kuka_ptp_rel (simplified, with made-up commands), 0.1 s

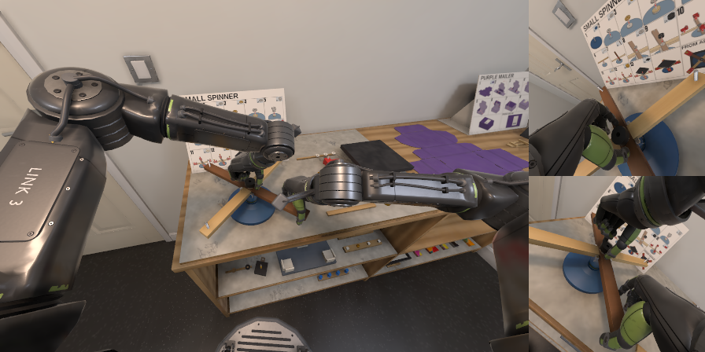R joints 87 40 -87 130 53 -78 71, 412 -60 100, 0 1 -100, 92 38 1, 50, tips 15 2 125, 15 91 126, 6 44 74, -10 40 66, -21 39 60. L joints 112 12 -112 98 83 -98 136, 485 69 126, 1 0 -100, -58 -81 0, 27, tips 15 -18 124, 15 -75 125, 6 -44 74, -10 -40 66, -22 -39 59. Torso joints 382. Base. Head 3 44. Camera 106 3 515, 72 4 -69, 5 -100 0

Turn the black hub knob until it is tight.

R: GRIP(49.9)
L: GRIP(26.6)
L: SET_thumb({thumb_x 0.0, thumb_y -1.3, thumb_z 0.0})
L: SET_index({index_x 0.0, index_y 1.8, index_z 0.0})
